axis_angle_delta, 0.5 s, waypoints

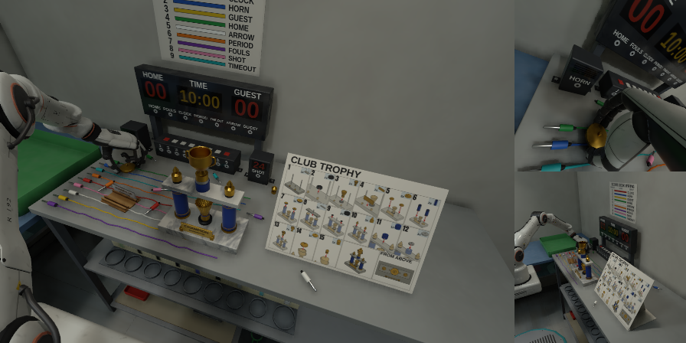R 701 417 21, 0 0 -100, 87 -50 0, 52, tips 21 26 177, 34 98 178, 9 100 178, -14 57 94, -31 55 85. Base. Camera 92 -240 634, 77 16 -62, 26 -96 8

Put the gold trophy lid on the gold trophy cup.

position: -0.1 -0.2 5.6; rotation: -0.69 0.68 0.22 0.3; gripper: 3.4; thumb: 0.1 1.9 -0.3; index: -0.1 -0.9 -0.2; middle: 0.0 -1.0 -0.3; ring: 0.0 0.0 -0.8; little: 0.2 0.2 -0.7
base: 0.0 0.0 0.0
